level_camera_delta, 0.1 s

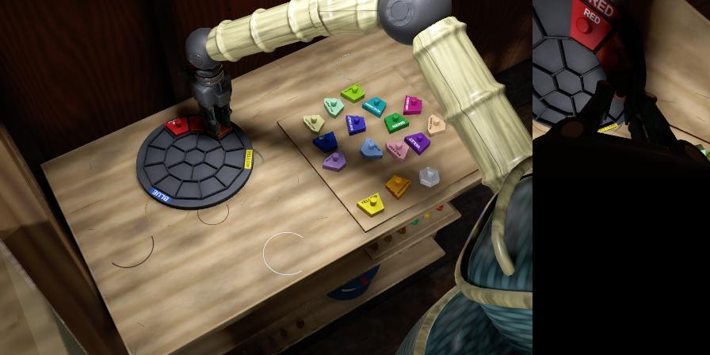R -160 1130 987, 1 100 -1, 74 0 67, 22. Base. Camera 1188, -3 81 58, 100 4 0

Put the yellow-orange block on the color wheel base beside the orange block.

R509470497501501501506 B500500500
